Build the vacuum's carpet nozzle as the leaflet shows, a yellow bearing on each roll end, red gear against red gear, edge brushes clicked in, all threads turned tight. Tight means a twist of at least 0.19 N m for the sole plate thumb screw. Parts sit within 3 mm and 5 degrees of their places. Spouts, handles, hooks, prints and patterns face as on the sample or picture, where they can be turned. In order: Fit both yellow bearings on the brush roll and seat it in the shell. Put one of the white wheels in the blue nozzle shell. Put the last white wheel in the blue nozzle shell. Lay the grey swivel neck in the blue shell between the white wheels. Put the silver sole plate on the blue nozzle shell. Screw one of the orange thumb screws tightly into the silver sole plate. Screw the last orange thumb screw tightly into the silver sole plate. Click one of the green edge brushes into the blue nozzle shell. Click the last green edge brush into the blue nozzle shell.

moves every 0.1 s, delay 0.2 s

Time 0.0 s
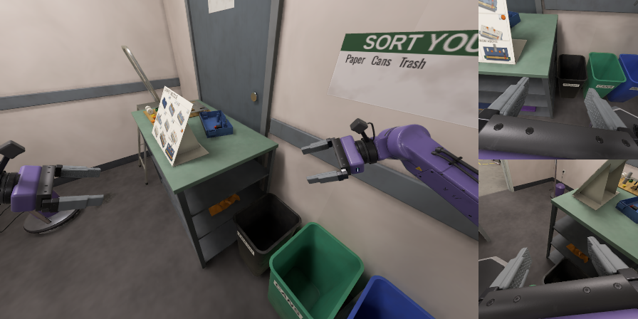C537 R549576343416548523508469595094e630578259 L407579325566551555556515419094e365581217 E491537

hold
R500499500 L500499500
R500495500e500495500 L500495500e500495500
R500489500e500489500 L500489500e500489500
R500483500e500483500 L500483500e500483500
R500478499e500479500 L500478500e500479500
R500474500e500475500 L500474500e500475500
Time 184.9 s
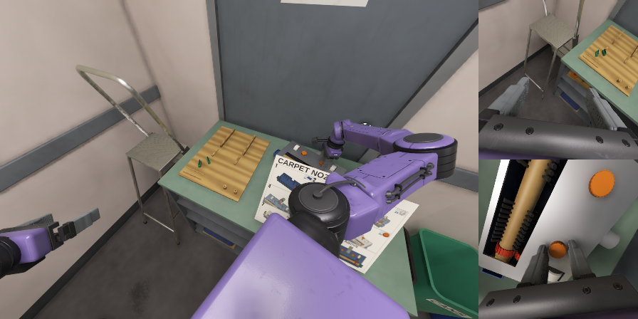C549 R609662382500600500497500600035e602567309 L398598288489567573599500514094e394540167 E451549

R500500499500438500500
R500500499500457500500
hold
hold
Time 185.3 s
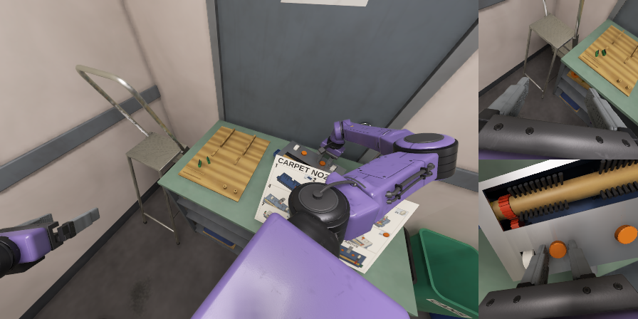C549 R609662382500600500427500569035e602567309 L398598288489567573599500514094e394540166 E451549

R500500501500499500500
hold
R500500500
R500500500500504500496
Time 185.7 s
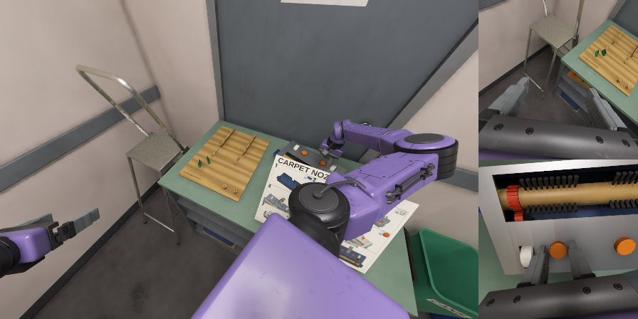C549 R609662382500600500420500561035e602568309 L398598288489567573599500514094e394540166 E451549

R500500500500523500500e499498502
R500500500500544500496
R500500500500560500500
R500500500500564500496
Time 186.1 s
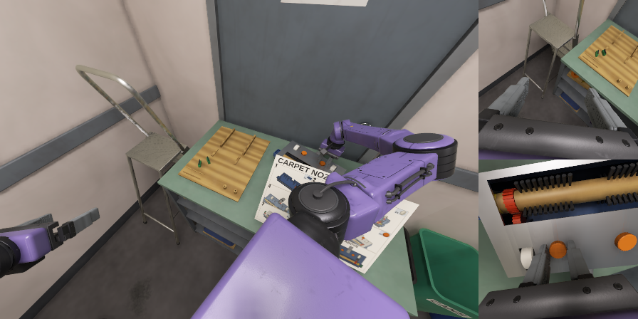C549 R609662382500600500430500572027e602568309 L398598288489567573599500514094e394541167 E451549

R499500500500565500500e500500500
R499500500500565500496
R499500500500565500500
R499500500500565500500e499497501
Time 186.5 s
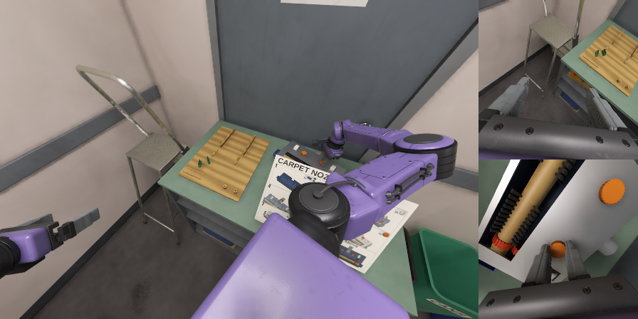C549 R609662382500600500502500600026e602568309 L398598288489567573599500514094e394541167 E451549

R499500501500565500500
R499500501500565499500
R500500501500565499500
R500500501500565500500
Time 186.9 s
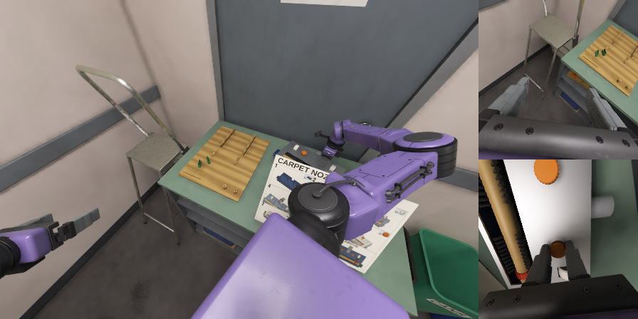C549 R609662382500600500573500568026e602567309 L398598288489567573599500514094e394540167 E451549

R500500501501565500500
R500501501500565500500e499498501
R500501501500565499500
R500501501500565499500
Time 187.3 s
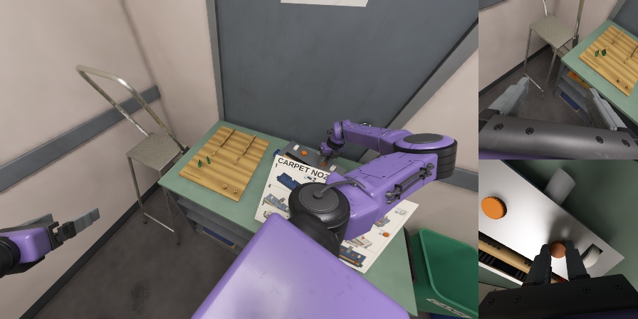C549 R609662382500600500600500494026e602568309 L398598288489567573599500514094e394540167 E451549

R500501501500566499500
R501501501500566499500
R501501501500565499500e500501500
R501501501500565499500
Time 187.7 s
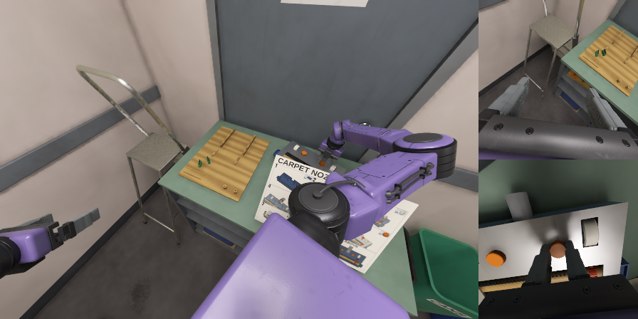C549 R609663382500600500565500424026e602568309 L398598288489567573599500514094e394541167 E451549

R501501501500565500500
R501501501500565500500e499498501
R501501500500565500500
R501501500500565499500
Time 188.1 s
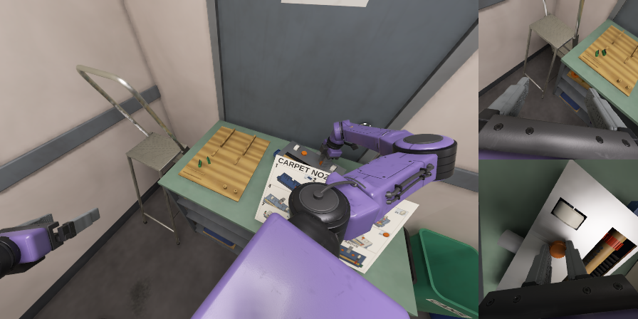C549 R609663382500600500489500401026e603568309 L398598288489567573599500514094e395541167 E451549

R501501500500565499500
R501501500500565500500
R501501500500566500500e500501500
R501502500500562500500
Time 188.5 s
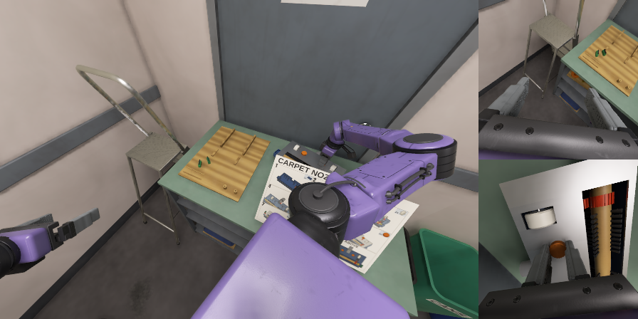C549 R609663382500600500421500439026e602568309 L398598288489567573599500514094e395540167 E451549

R500502499500543500500
R500501499500521500500
hold
hold
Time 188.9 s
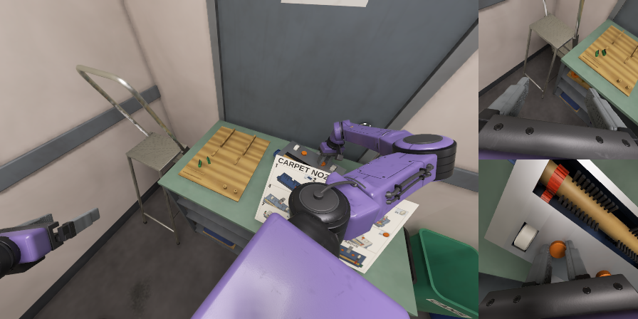C549 R609663383500600500400500501026e603568309 L398598288489567573599500514094e395541167 E451549

hold
R500501499499477500510
R500500499499455500509e499498501
R500499500500438500500
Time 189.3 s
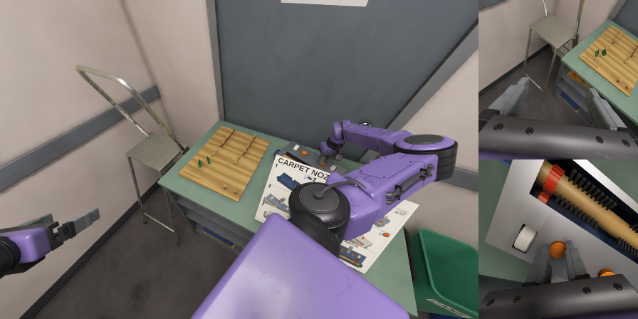C549 R609663382500600500400500502027e603568308 L398598288489567573599500514094e395540166 E451549

R500498500500435500500
R500499500500435500500e499497501
R500499500500435500500
R500500500500435500500
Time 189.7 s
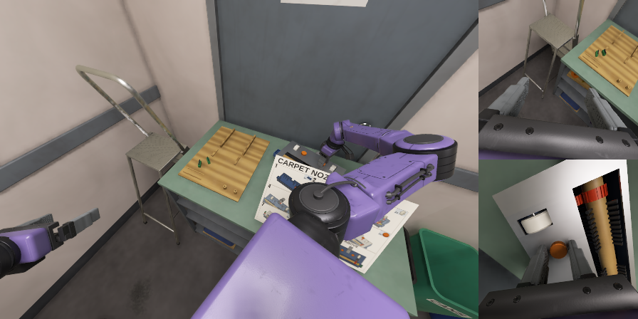C549 R609663382500600500424500435035e602568309 L398598288489567573599500514094e394541166 E451549

R500500500500434500500
R500500500500434500500
R500500500500435500500e500500501
R500500500500435501500
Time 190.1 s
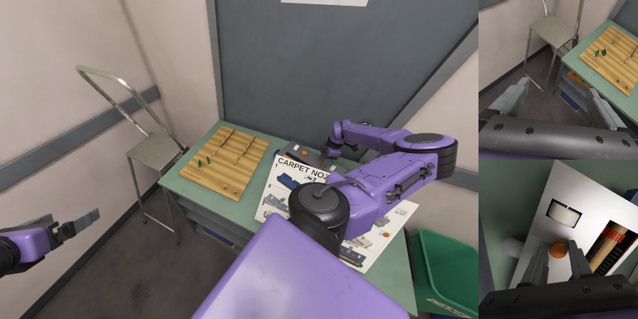C549 R609662382500600500495500400035e602567309 L398598288489567573599500514094e394540166 E451549

R500500500500435500500
R500500500500435500500e499498502
R500500500500435500500
R500500500500435500500
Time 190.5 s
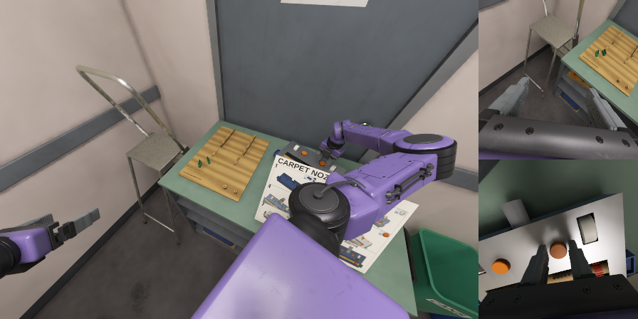C549 R609663382500600500569500427035e602568309 L398598288489567573599500514094e394541167 E451549

R500500500500435500500
R500500499500435500500
R500500499500435500500e500499500
R500499500500435501500
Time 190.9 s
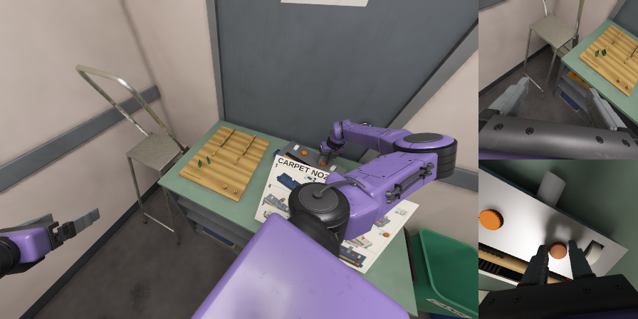C549 R609662382500600500600500499035e602567309 L398598288489567573599500514094e394540166 E451549

R500499500500434500500
R500500500500434500500
R500500500500435500500e499498502
R500500500499435500500
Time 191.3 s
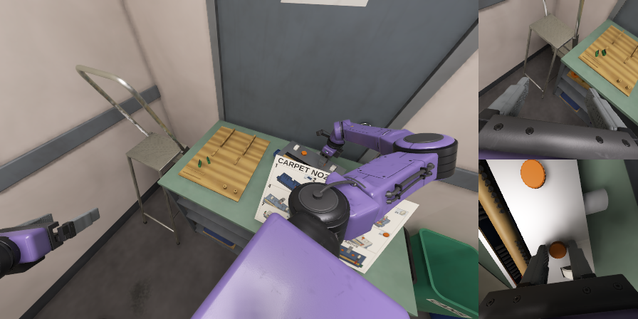C549 R609662382500600500569500572035e602567309 L398598288489567573599500514094e394540166 E451549

R500500500500435500500
R500500500500435500500
R500500500500435501500
R500499499499435500500e499499503
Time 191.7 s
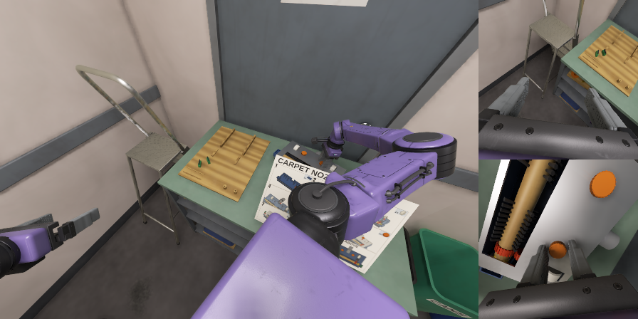C549 R609662382500600500496500600035e602567309 L398598288489567573599500514094e394540166 E451549

R500500500500438500500
R499500500500457500500
R500500500500479500500
hold
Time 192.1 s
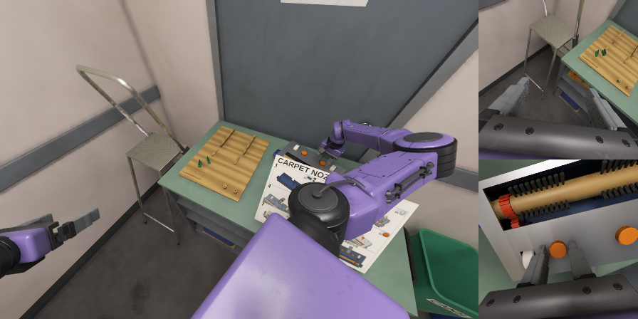C549 R609662382500600500426500568035e602567309 L398598288489567573599500514094e394540167 E451549

hold
R500500500500500500500
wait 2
R500500500500523500496
R500500500500545500500
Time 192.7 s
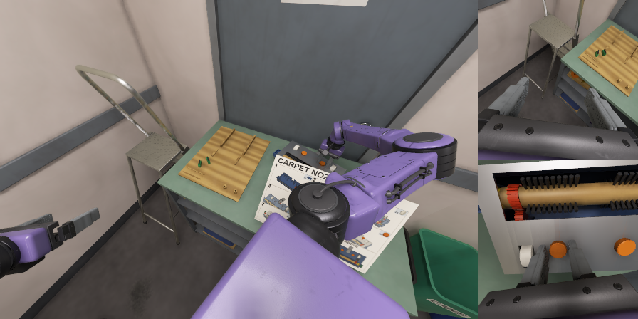C549 R609662382500600500420500560035e602567309 L398598288489567573599500514094e394540166 E451549

R500500499500562500496e500500501
R500500500500564500500
R499500500500565500496
R499500500500565500500e500500500
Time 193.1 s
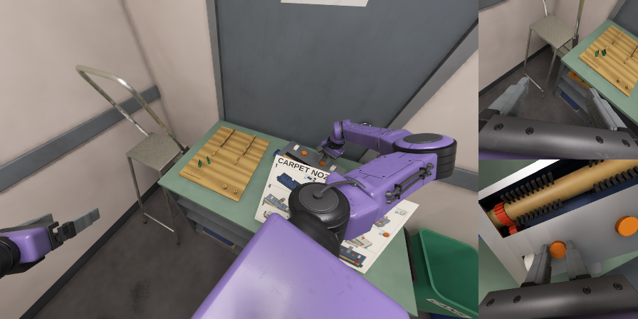C549 R609662382500600500452500588028e602568309 L398598288489567573599500514094e394540167 E451549

R499500500500566500500
R500500500500565499500
R500500500500565499496e499498502
R500500501500565500500
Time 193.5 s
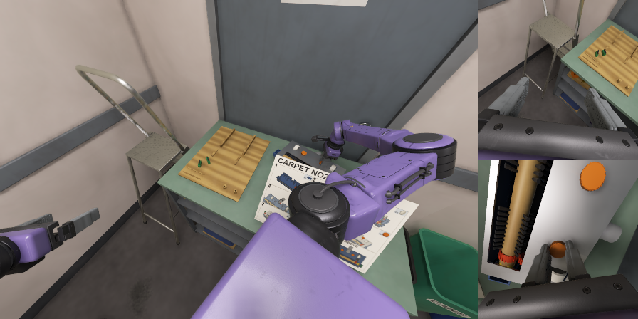C549 R609663382500600500530500595026e602568309 L398598288489567573599500514094e394540167 E451549

R500500501500566500500
R500500501500566500500
R500500501500565499500
R500501501501565499500e500499501
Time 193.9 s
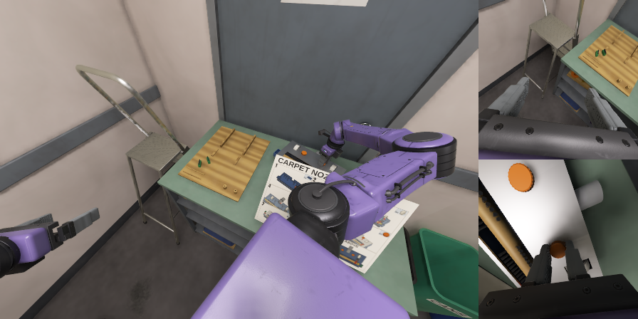C549 R609662382500600499590500544026e602567310 L398598288489567573599500514094e395540167 E451549

R500501501501565499500
R500501501500565499500
R501501501500565500500
R501501501500565500500e500501501
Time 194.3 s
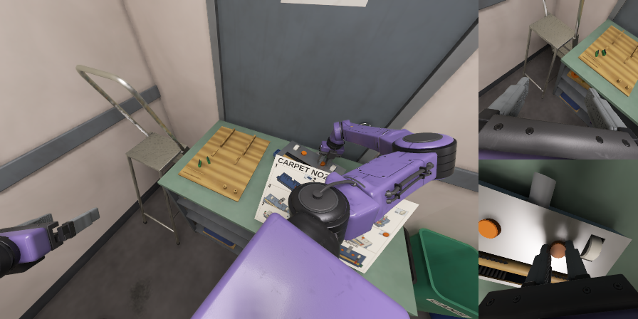C549 R609663382500600500594500465026e602567309 L398598288489567573599500514094e395540167 E451549

R501501501500566499500
R501501501500566499500
R501501501500565499500e499498501
R501501501500565500500
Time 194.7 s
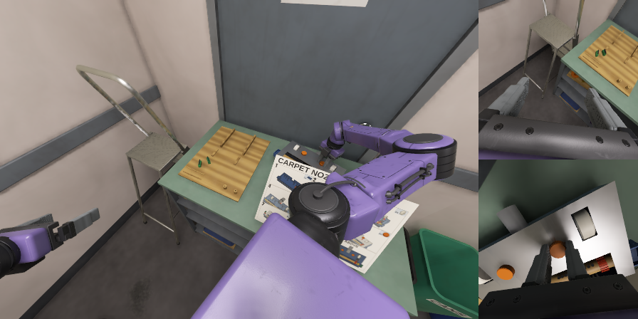C549 R609663382500600500539500408026e603568309 L398598288489567573599500514094e395540167 E451549

R501501500500565500500
R501501500500566500500
R500501500500566500500e500500501
R500501500500566500500
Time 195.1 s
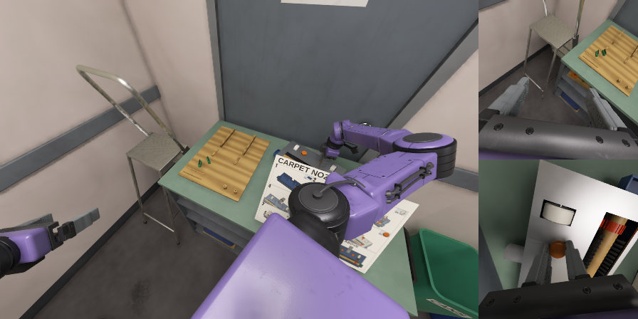C549 R609663383500600500461500408027e602568309 L398598288489567573599500514094e395540167 E451549

R500501500500566500500
R500501500500563500500
R500501500500544500500
R500501500500523500500
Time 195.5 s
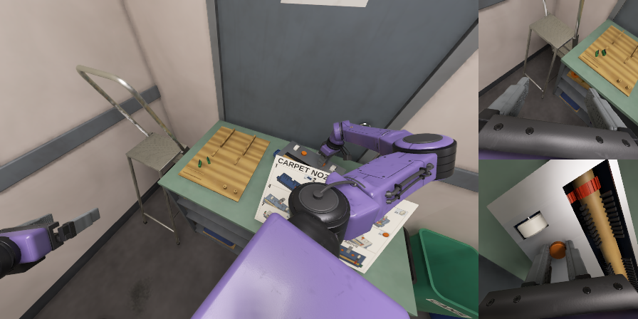C549 R609663382500600500407500464027e602568309 L398598288489567573599500514094e394541167 E451549

hold
hold
hold
R500500500500480500510e499497501
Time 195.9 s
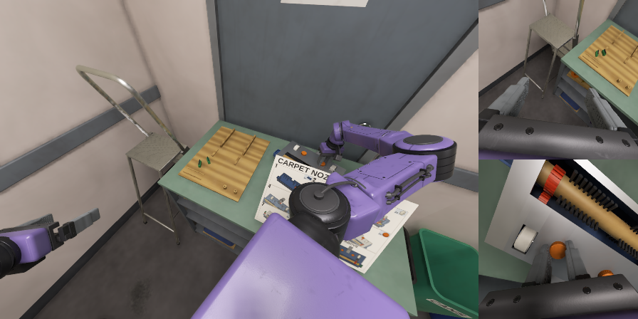C549 R609663382500600500400500502026e603569309 L398598288489567573599500514094e394541167 E451549

R500499500500459500509
R500499500500443500500
R500498500499441500500
R500499500499441500500e499499501
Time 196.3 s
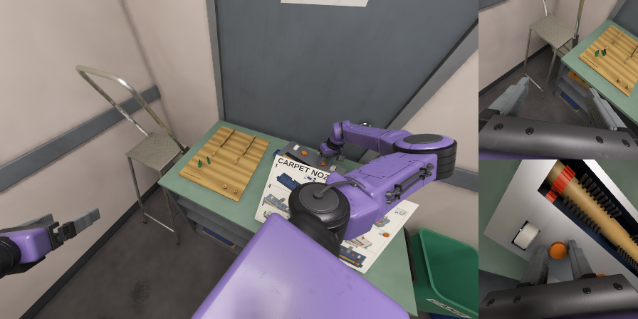C549 R609663382500600500402500481035e602568309 L398598288489567573599500514094e394540167 E451549

R500499500500441500500
R500500500500440501500
R500500500500443501500
R500500500500461500500e499498502
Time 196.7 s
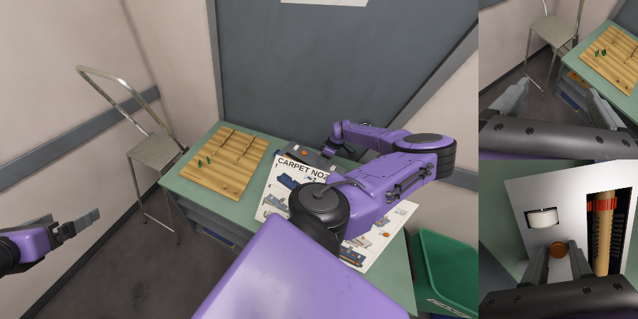C549 R609663382500600500440500420035e602568309 L398598288489567573599500514094e394540167 E451549

R500500500500481500500
hold
hold
hold
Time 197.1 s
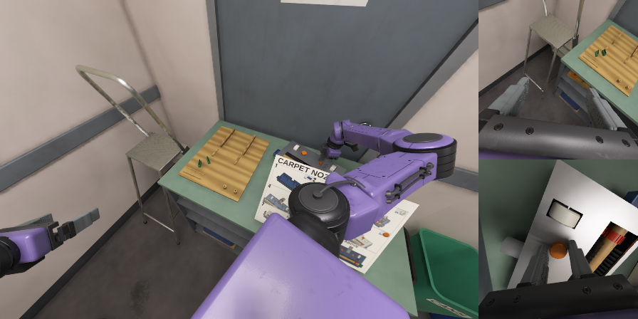C549 R609663382500600500488500401035e602567309 L398598288489567573599500514094e394540166 E451549

R500500500500507500465
R500501500500514500500
R500501500500519500500
R500502500500520499500
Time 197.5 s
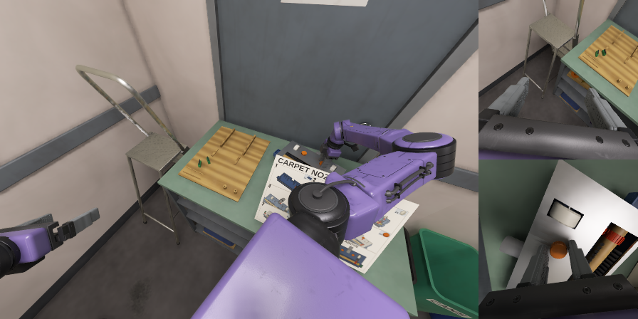C549 R609663382500600499487499401027e602567309 L398598288489567573599500514094e394540166 E451549

R500502500500514499500
R500502500500508500500
hold
hold
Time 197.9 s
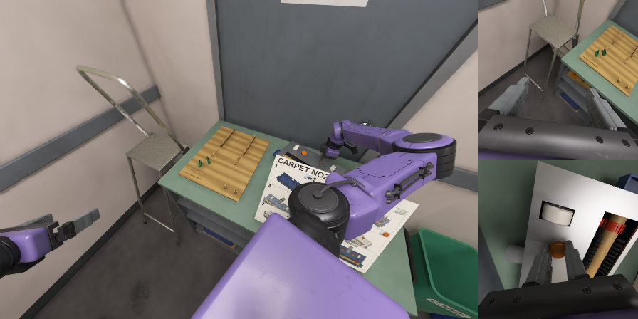C549 R609663383500600500467500406025e602568309 L398598288489567573599500514094e395540167 E451549

R500501500500515500500
R500501500499526500500
R500501500499525500500
hold
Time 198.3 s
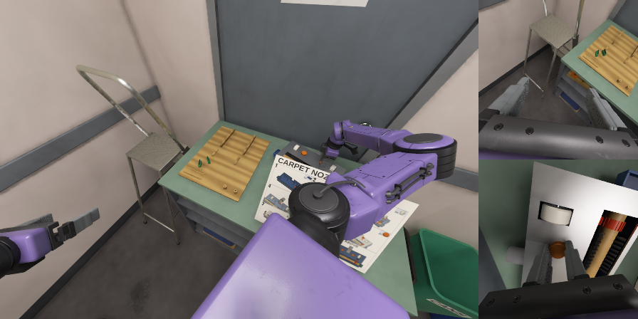C549 R609663382500600500462500408025e602568309 L398598288489567573599500514094e395540167 E451549

R500501500500506500500
hold
hold
R500501500500502500526
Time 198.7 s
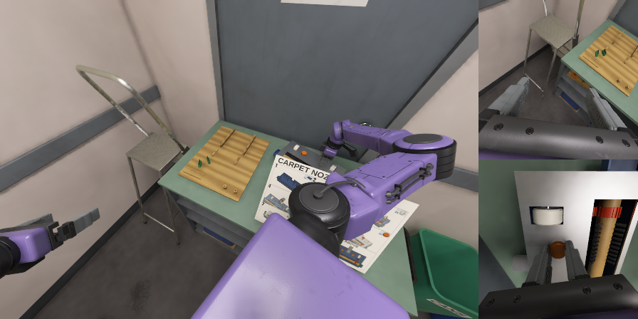C549 R609663382500600500444500417026e602568309 L398598288489567573599500514094e394540167 E451549

hold
hold
hold
R500499500
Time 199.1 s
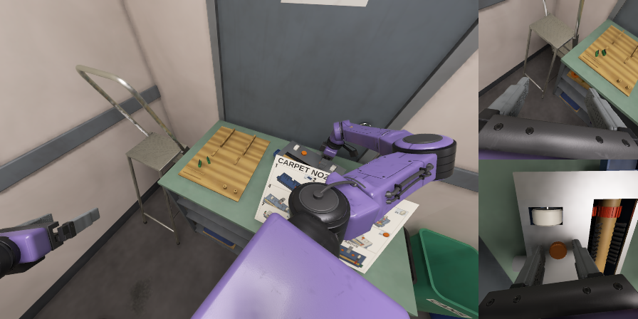C549 R609663382500600500443500418052e602568309 L398598288489567573599500514094e394540167 E451549

R500495500
R500490500
R499483500
R497477501500498501500
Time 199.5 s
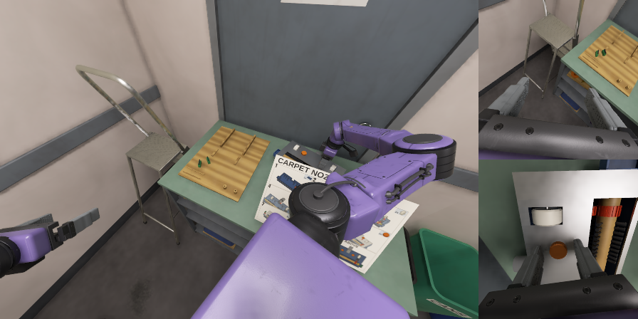C549 R609663382500600500443500418052e602568309 L398598288489567573599500514094e394540166 E451549

R493475502500495503500e500489497
R488477504500492505500e500493498
R482484506500488507500e499497501
R477491508501485510500
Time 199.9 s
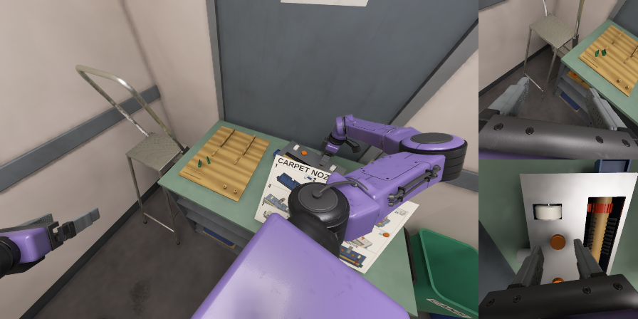C549 R608655383499600500444499417052e603565307 L398598288489567573599500514094e394540167 E451549

R473497509501482511500
R471499510502481512500
R470500511502480512500
R471499510503481513500
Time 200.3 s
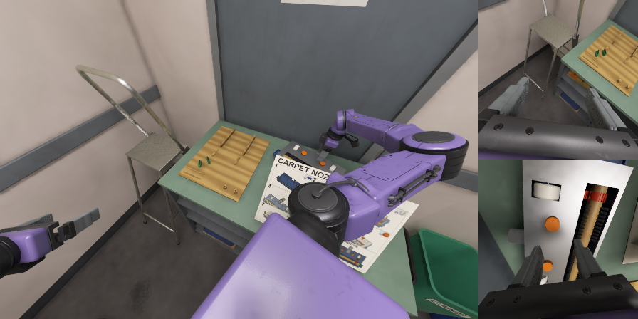C549 R601651385488599500460495409052e603566308 L398598288489567573599500514094e394540167 E451549

R470499510504481513500
R471499510505481513500
R471500510506481512500
R471500510506481512500
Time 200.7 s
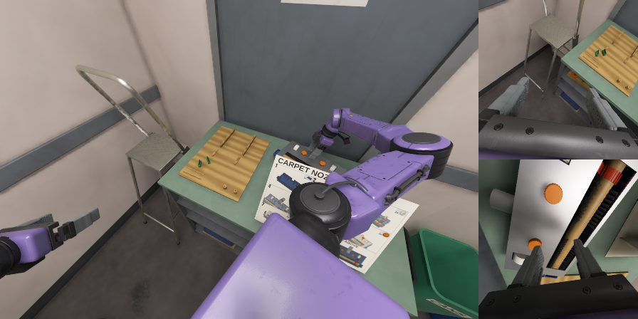C549 R590651389473596498484494401052e601569311 L398598288489567573599500514094e394540166 E451549

R470499510507482512500
R471499510508482513500
R471499510509483513500
R471499510509483513500
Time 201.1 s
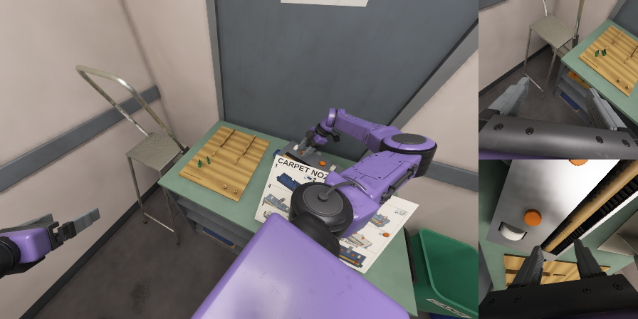C549 R579651393460591497508500400052e600573315 L398598288489567573599500514094e394540166 E451549

R471498510510483513500e492505513
R471498510510483512500
R471499510511484512500
R471498510511485512500
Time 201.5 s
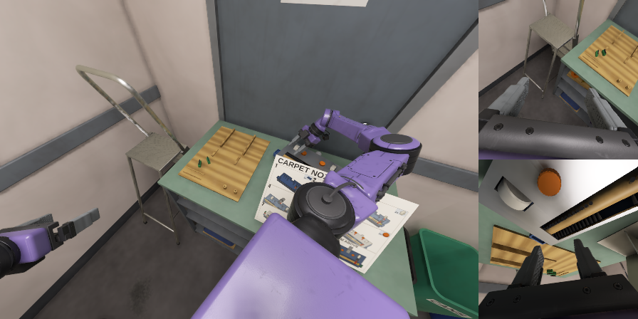C549 R569651397446584497529515405052e597576319 L398598288489567573599500514094e394540167 E451549

R473499509512485512500
R473498507513485511500
R474499505514484509500
R475499502515484507500
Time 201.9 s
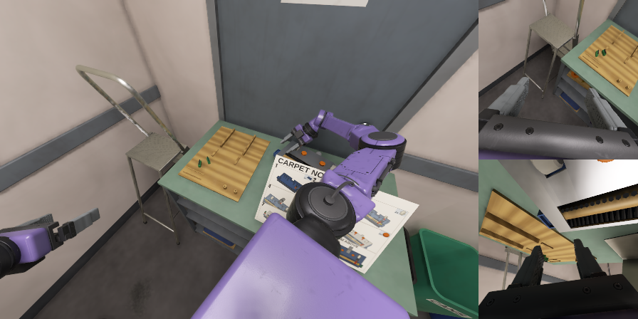C549 R559650400435576496543532416052e594578324 L398598288489567573599500514094e394540166 E451549

R477500499515483505500
R477500498515484505500
R478500497516484504500
R478500498516484504500
